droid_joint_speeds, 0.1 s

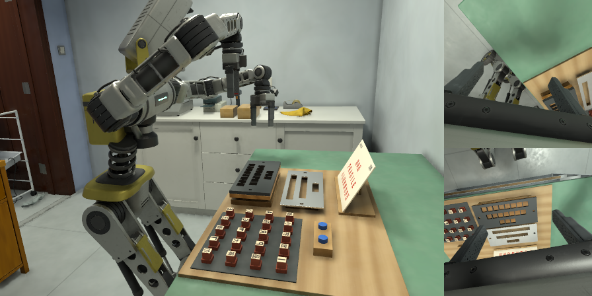R joints 125 3 -87 85 -56 97 -95, 335 66 320, 0 0 -100, 0 100 0, 110. L joints 67 74 -54 102 97 -100 68, 404 360 150, -1 -19 -98, 64 -75 14, 110. Torso joints 377. Base. Camera 505 -1027 448, -19 94 -28, 98 18 -5

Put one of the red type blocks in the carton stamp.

[0.07, -0.03, 0.05, -0.14, 0.06, 0.11, -0.06, 0.00, 1.07, -0.42, -1.11, -0.31, -0.04, -0.07, 0.38, 0.00, -0.050, 0.000, 0.000, 0.00]
